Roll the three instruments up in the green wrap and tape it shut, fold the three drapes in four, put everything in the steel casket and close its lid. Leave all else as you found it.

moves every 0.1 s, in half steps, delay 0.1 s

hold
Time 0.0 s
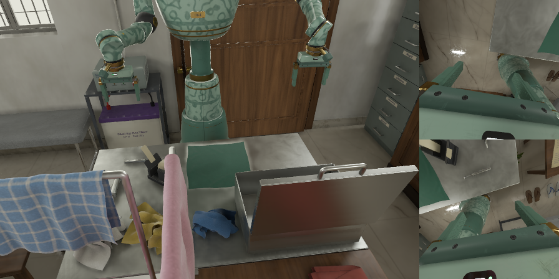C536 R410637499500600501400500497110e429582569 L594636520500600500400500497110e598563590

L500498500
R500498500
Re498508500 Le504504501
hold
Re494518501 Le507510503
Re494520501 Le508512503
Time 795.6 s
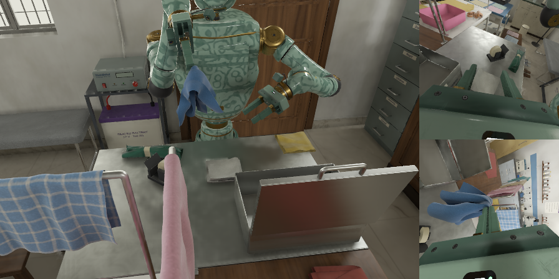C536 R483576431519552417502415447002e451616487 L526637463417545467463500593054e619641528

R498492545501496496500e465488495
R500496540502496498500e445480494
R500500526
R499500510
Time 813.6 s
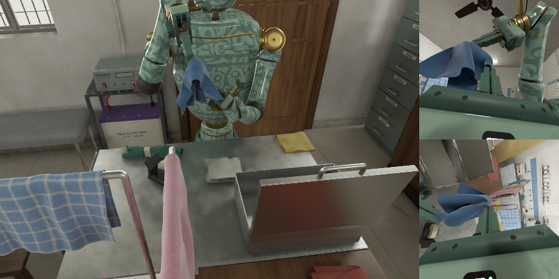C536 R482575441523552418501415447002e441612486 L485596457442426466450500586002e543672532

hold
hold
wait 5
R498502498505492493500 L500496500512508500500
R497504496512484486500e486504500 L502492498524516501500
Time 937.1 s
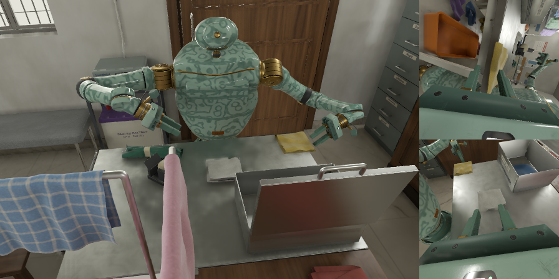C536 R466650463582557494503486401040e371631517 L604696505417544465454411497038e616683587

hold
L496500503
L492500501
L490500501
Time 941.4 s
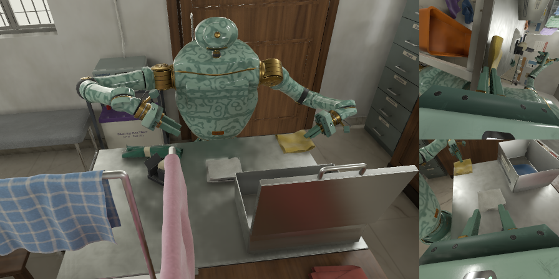C536 R466650463582557494503486401040e371631517 L596691505418544464454411497005e614684589

L490466499500500498500e508494497
L486460498
L479454497500498498500
L475452498
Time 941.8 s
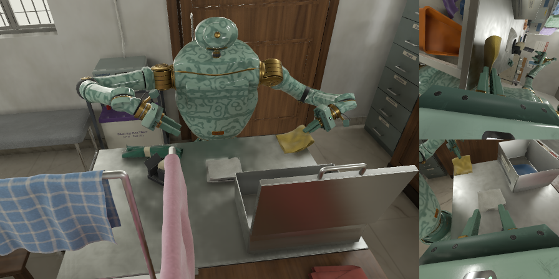C536 R466650463582557494503486401040e371631517 L594683505418545464453412496005e616682589

L475452498498500498500
L475452496498500498500
L477454495500498498500
L480454489499498496500e519490479
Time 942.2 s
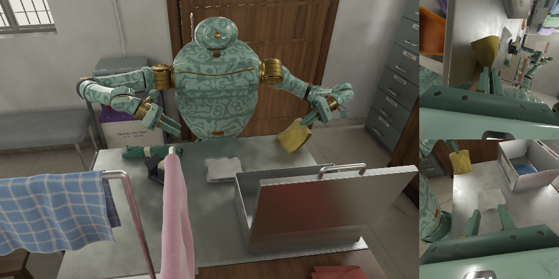C536 R466650463582557494503486401040e371631517 L588673504420547463451413496005e619678588

L481454483499498496500
L483454480499498494500
L483456480499500494500
L483456480497500494500
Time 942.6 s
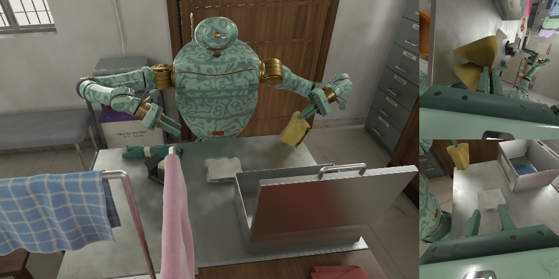C536 R466650463582557494503486401040e371631517 L584663500422550462447415495005e625674582

L484456476499498494500
L483458466501498490500
L481462454500500488500
L482464446502502486500
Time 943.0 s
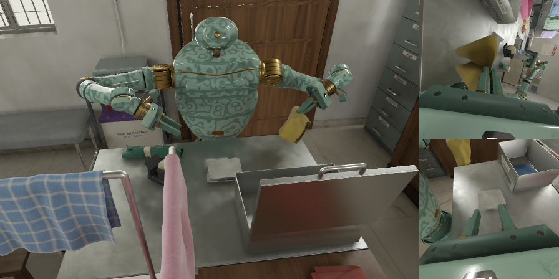C536 R466650463582557494503486401040e371631517 L581654495426555462442419495005e632665573

L482464446502502486500
L482464446502500484500
L482464446502500484500
L482464446500500484500
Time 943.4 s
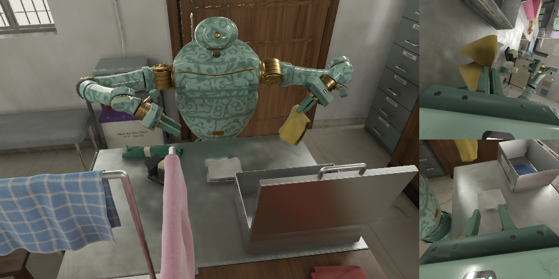C536 R466650463582557494503486401040e371631517 L576646483432564465433426494005e640647559

L484466448500500486500
L483470452500500484500
L482476456502498484500
L482480458502498484500
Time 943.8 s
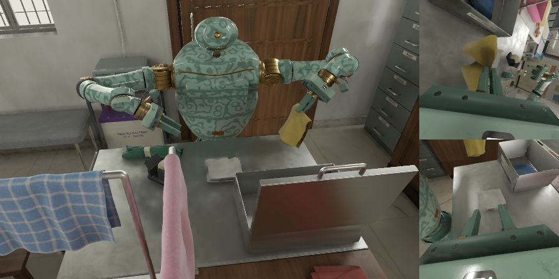C536 R466650463582557494503486401040e371631517 L572639471440572466425435494005e639627547

L482480460500498484500
L482480460500498484500
L482480460500498484500
L482478460500500484500
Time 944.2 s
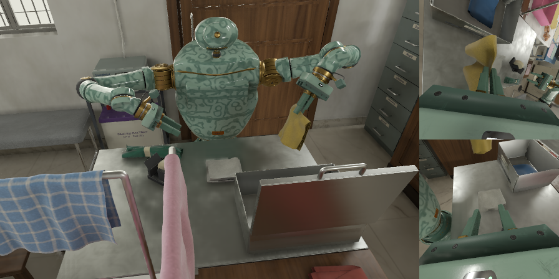C536 R466650463582557494503486401040e371631517 L569635463448579467418443493005e635613537

L482478460500500484500
L480478460500498484500e461454457
L482480462500498484500
L489488477
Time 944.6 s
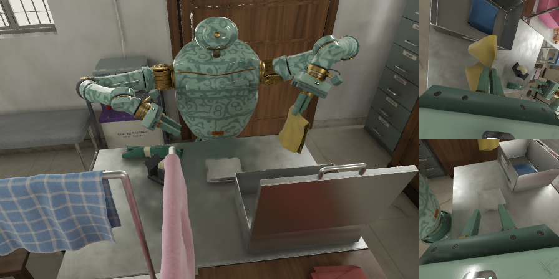C536 R466650463582557494503486401040e371631517 L564630453460586467411455492005e627601528

hold
hold
L502498502500500500500
hold
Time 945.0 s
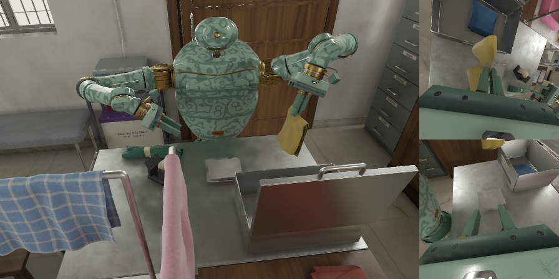C536 R466650463582557494503486401040e371631517 L563629450463587467409459492005e624598525

hold
hold
hold
hold
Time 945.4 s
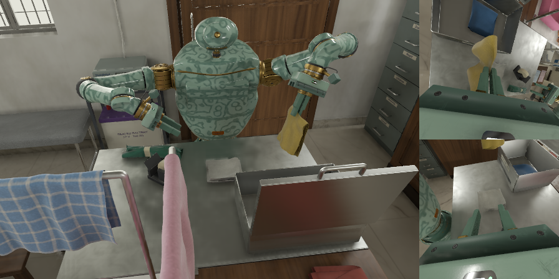C536 R466650463582557494503486401040e371631517 L563629450464587467409459492005e624598525

hold
hold
hold
hold
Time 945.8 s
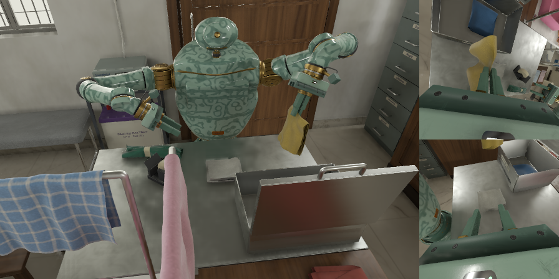C536 R466650463582557494503486401040e371631517 L563629450464587467409459492005e624598525

hold
hold
hold
hold
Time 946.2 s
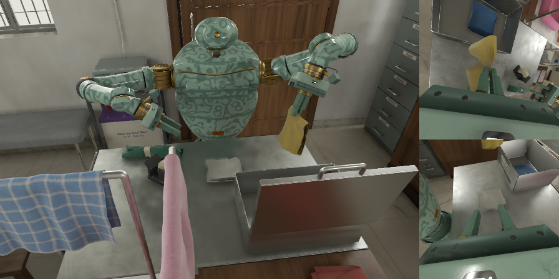C536 R466650463582557494503486401040e371631517 L563629450464587467409459492005e624598525

hold
hold
hold
hold
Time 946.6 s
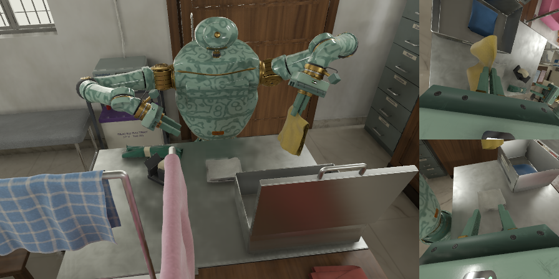C536 R466650463582557494503486401040e371631517 L563629450464587467409459492005e624598525

hold
hold
hold
L493500477
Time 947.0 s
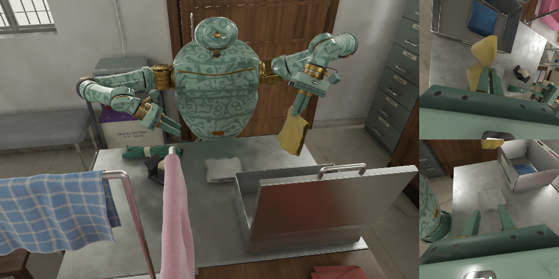C536 R466650463582557494503486401040e371631517 L563629450464587467409459492005e624598525

L483502454
L478502445
L480500444500498498500
L482500446
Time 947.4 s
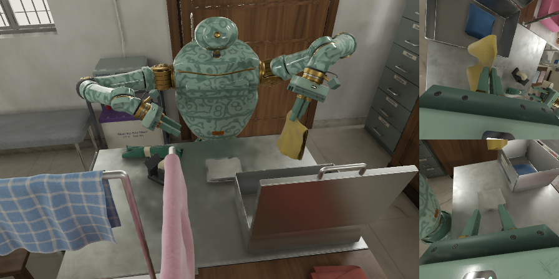C536 R466650463582557494503486401040e371631517 L560630442463587468409459491005e619596519

L480500444498500498500e469510452
L480500444e470522446
L480502444e468524446
L476502445e462520449
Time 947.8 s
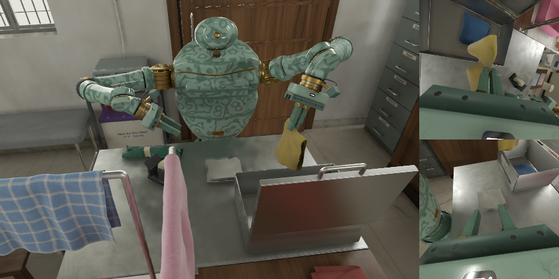C536 R466650463582557494503486401040e371631517 L556630429465588468409460491005e611597508

L472504447e461522451
L475506455e464516461
L480504462e469518468
L484502476e482548462
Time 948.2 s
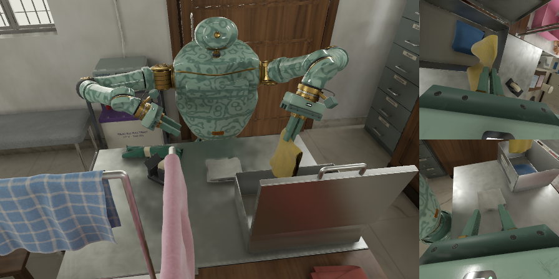C536 R466650463582557494503486401040e371631517 L550631418464588468409460491005e602601498

L494502487e495556466
Le500530486
hold
hold
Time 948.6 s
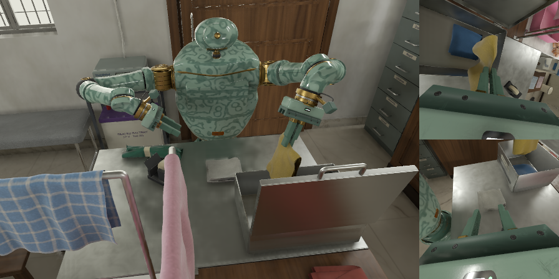C536 R466650463582557494503486401040e371631517 L549632414465588467409460491005e600609492

hold
hold
hold
hold
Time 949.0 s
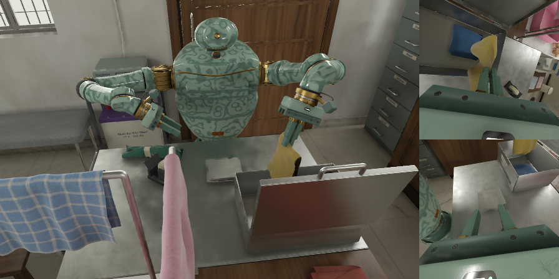C536 R466650463582557494503486401040e371631517 L549632414465588467409460491005e600609492

hold
hold
hold
hold
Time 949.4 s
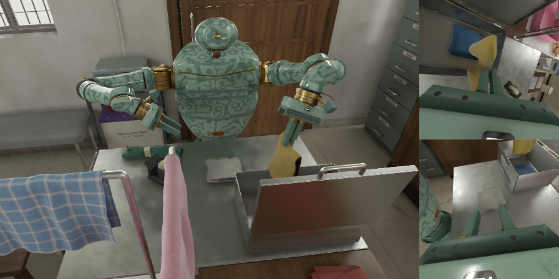C536 R466650463582557494503486401040e371631517 L549632414465588467409460491005e600609492

hold
hold
hold
hold
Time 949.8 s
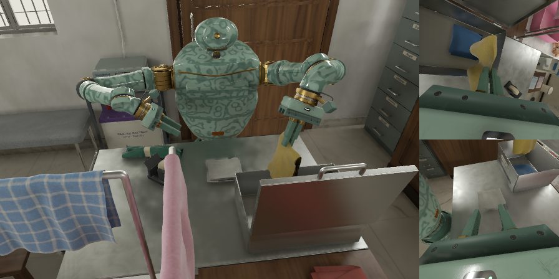C536 R466650463582557494503486401040e371631517 L549632414465588467409460491005e600609492

hold
hold
hold
hold
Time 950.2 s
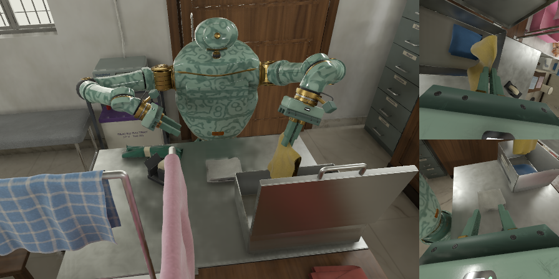C536 R466650463582557494503486401040e371631517 L549632414465588467409460491005e600609492

hold
hold
hold
hold
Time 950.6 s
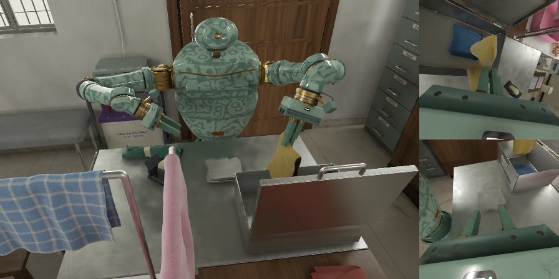C536 R466650463582557494503486401040e371631517 L549632414465588467409460491005e600609492

hold
L509492505500500502500
L524482511499498506500e521492517
L541472520497498508500e538480537
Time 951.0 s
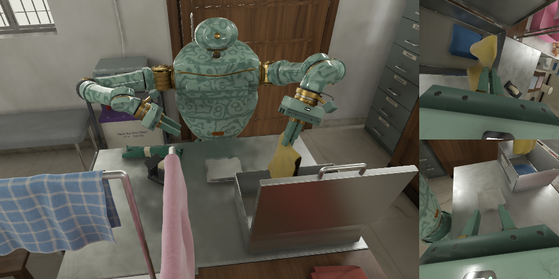C536 R466650463582557494503486401040e371631517 L549631414464587467409459491005e601609492

L559466532496498513500e552474551
L574464540496496517500e563474570
L584468550497494521500e568478581
L588476560495492523500e572486595
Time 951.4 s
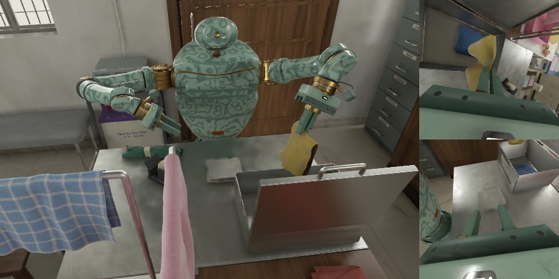C536 R466650463582557494503486401040e371631517 L561625420457583464414451490005e611604503

L587488568495492523500e571500603
L577500572496494525500e565514602
L561510570496496525500e555522597
L544518566493498523500e545530588
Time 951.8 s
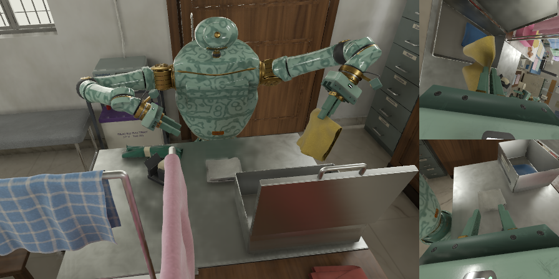C536 R466650463582557494503486401040e371631517 L579622434445572457424436488005e627604525

L525524561495500519500e537538575
L508526553497502519500e529540558
L496524543496504517500e521536545
L489520536496506513500e513528532
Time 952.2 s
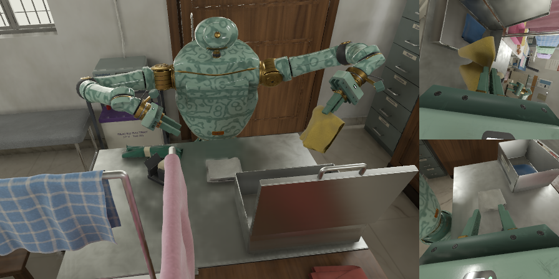C536 R466650463582557494503486401040e371631517 L586626446436562454435425490005e635612541

L486516528497506510500e509524523
L487510520499504508500e506518513
L492504511499504504500
hold
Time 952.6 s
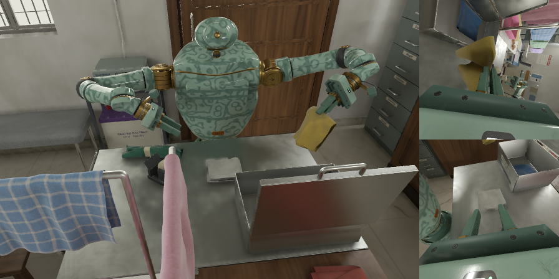C536 R466650463582557494503486401040e371631517 L583630453429554455442419495005e638618547

L498500502
hold
hold
hold
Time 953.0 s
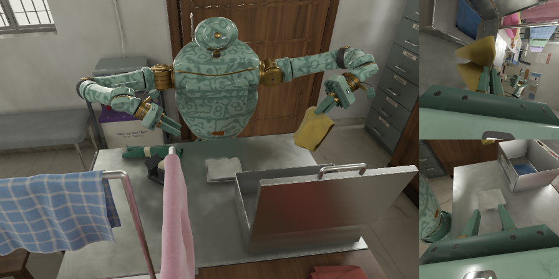C536 R466650463582557494503486401040e371631517 L582631454428553455443418496005e638618547

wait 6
L501498504
L500502516
L498506531
L499508536500500502500
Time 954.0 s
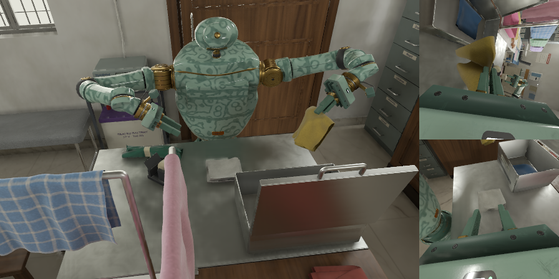C536 R466650463582557494503486401040e371631517 L582631455428553455443418496005e638620548

L499508535
L499504520
hold
hold
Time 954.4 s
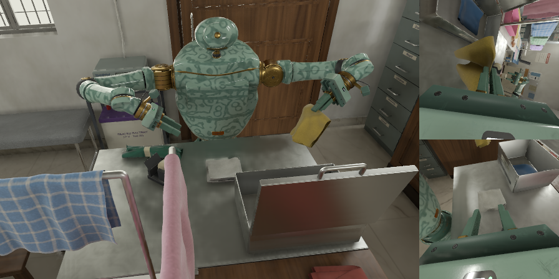C536 R466650463582557494503486401040e371631517 L582633462428552455443418496005e640633550

hold
hold
hold
hold
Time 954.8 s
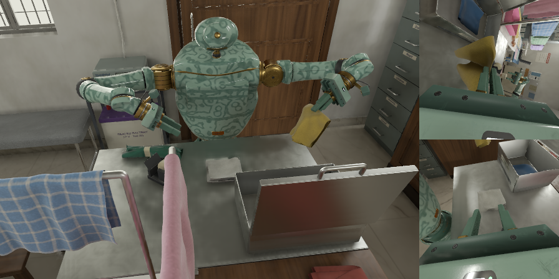C536 R466650463582557494503486401040e371631517 L582633462428553455443418495005e640633550

hold
hold
hold
hold
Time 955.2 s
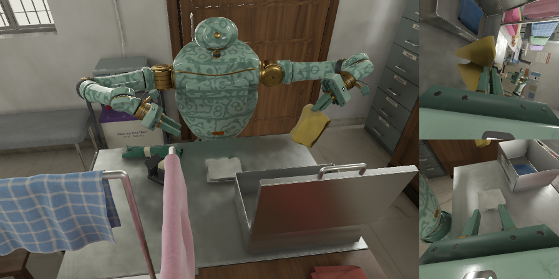C536 R466650463582557494503486401040e371631517 L582633462428553455443418495005e640633550

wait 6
L496506499500500498500
L493516495502500498500
L493518493502500498500
L491516493501502496500
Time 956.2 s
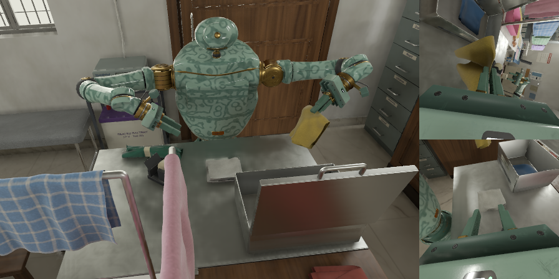C536 R466650463582557494503486401040e371631517 L581635461428554456442418495005e640631550

L486508490503502492500
L482498484502500486500
L481494483501500482500
L479494483503500481500
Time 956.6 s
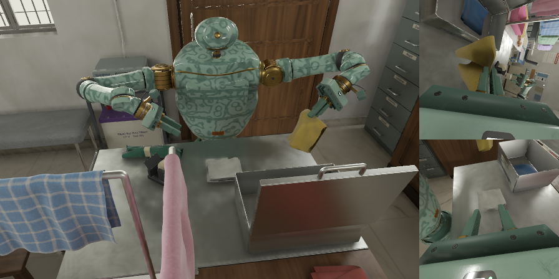C536 R466650463582557494503486401040e371631517 L579637459430558457438422494005e638620549

L481494483504500483500
L479492483504500483500e478452473
L480490487503502481500e476454471
L478488487503502479500e474454471
